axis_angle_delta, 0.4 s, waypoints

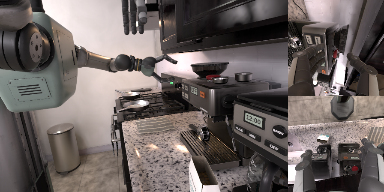R 367 -185 533, 0 0 -100, 0 100 0, 126, tips 0 -75 145, 23 74 147, 0 74 147, -23 74 147. L 560 85 375, 94 -22 -24, 24 -6 97, 58, tips 0 39 145, 23 -37 146, 0 -37 146, -23 -37 147. Camera 284 -649 441, 17 96 -22, 98 -19 -9

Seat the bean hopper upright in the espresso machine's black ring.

done
